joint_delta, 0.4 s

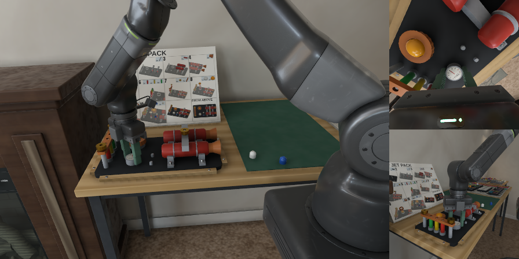R joints -58 55 78 0 47 107, 410 433 828, 0 0 -100, -75 -66 0, 39. Torso joints 470. Camera -235 312 1229, 89 -9 -45, -13 -99 -4

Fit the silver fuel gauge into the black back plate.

R500499500500501500515
